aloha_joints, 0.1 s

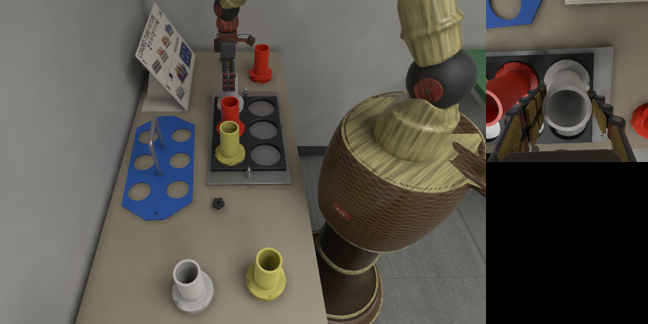R joints 80 35 31 74 0 40 -46, 147 -642 158, 0 0 -100, -56 -83 0, 64. Torso joints 414. Base. Camera 700 205 895, -38 -51 -77, -81 59 1
[1.392, 0.612, 0.548, 1.286, 0.003, 0.691, -0.794, 0.48, 0.414, 0.000, 0.000, 0.000]

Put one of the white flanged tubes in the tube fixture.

[1.390, 0.620, 0.549, 1.282, 0.004, 0.686, -0.793, 0.41, 0.414, 0.000, 0.000, 0.000]
